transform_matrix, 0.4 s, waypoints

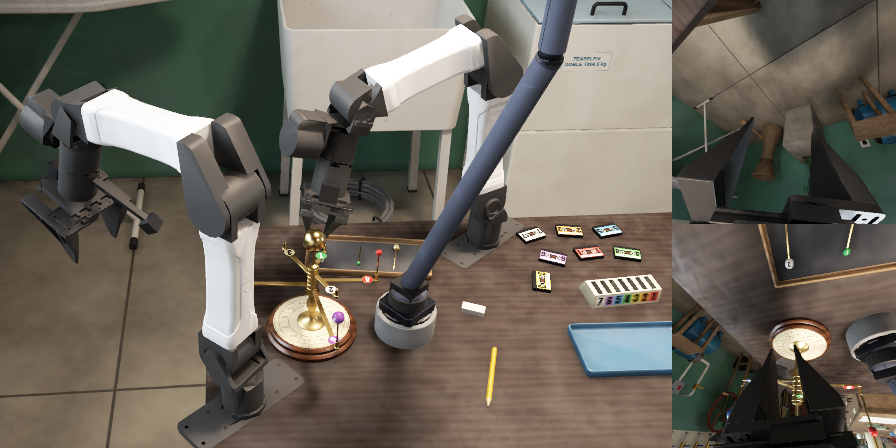R 179 39 114, -10 37 -92, -73 -66 -18, 25. L 348 350 162, 31 3 -95, -17 99 -2, 75. Camera -591 815 946, 55 -59 -59, -71 -70 4
right matrix: 0.675 -0.731 -0.104 0.179 -0.654 -0.658 0.374 0.039 -0.342 -0.184 -0.922 0.114; gripper: 0.025
left matrix: -0.937 -0.168 0.307 0.348 -0.167 0.985 0.029 0.350 -0.308 -0.024 -0.951 0.162; gripper: 0.075

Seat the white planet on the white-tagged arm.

right matrix: 0.756 -0.652 -0.053 0.202 -0.635 -0.751 0.183 0.008 -0.159 -0.104 -0.982 0.068
left matrix: -0.937 -0.168 0.307 0.348 -0.167 0.986 0.029 0.350 -0.308 -0.024 -0.951 0.162
